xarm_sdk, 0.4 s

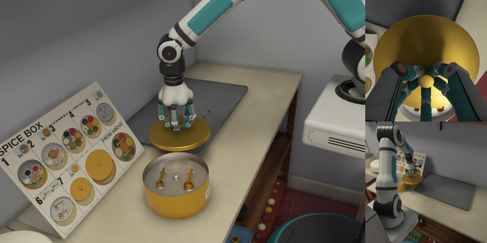R 530 274 156, 0 0 -100, -87 48 0, 22, tips 0 -19 146, 18 -6 147, 11 16 145, -11 16 146, -18 -6 146. Base. Camera 1 960 708, 51 -68 -53, -83 -55 -9
arm.set_servo_cartesian([529.6, 274.1, 156.2, -179.8, -0.1, -119.0])
arm.set_gripper_position(120)
arm.move_thumb(0.0, -18.7, 146.4)
arm.move_index(18.1, -5.6, 146.8)
arm.move_middle(11.4, 15.6, 145.5)
arm.move_ring(-11.5, 15.5, 145.7)
arm.move_little(-18.1, -5.9, 145.8)
base.move(0.0, 0.0, 0.0)

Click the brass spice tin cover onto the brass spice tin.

arm.set_servo_cartesian([526.7, 280.6, 159.8, -180.0, 0.1, -119.0])
arm.set_gripper_position(41)
arm.move_thumb(0.0, -3.7, 138.4)
arm.move_index(-3.7, 0.6, 132.9)
arm.move_middle(0.5, -0.2, 134.7)
arm.move_ring(-0.1, 0.0, 134.7)
arm.move_little(0.6, -0.7, 134.0)
base.move(0.0, 0.1, 0.0)
